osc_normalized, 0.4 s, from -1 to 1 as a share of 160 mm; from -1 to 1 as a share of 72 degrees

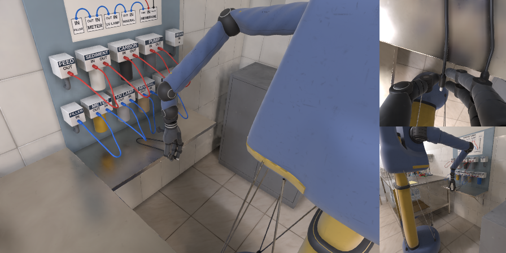R 626 34 765, -8 -3 -100, 31 -95 0, 11, tips 0 -19 177, 15 14 178, -15 16 179. Base. Camera -124 678 1644, 58 -58 -57, -69 -73 4

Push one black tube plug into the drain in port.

[0.000, 0.000, 0.000, 0.000, 0.000, 0.000, 1.00, 0.000, 0.082, -0.030, 0.000, -0.022, -0.018, 0.000, -0.059, -0.020, 0.000, 0.000, 0.000]
